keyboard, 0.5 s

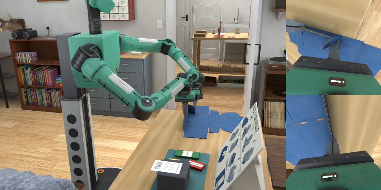R 229 675 1624, 4 100 -1, -97 4 22, 2. L 298 705 1729, -17 88 -44, 20 47 86, 0. Base. Camera 1563, -1 32 95, 100 4 0

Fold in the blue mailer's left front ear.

R> x2 L> a5 r1 s15 i2 l1
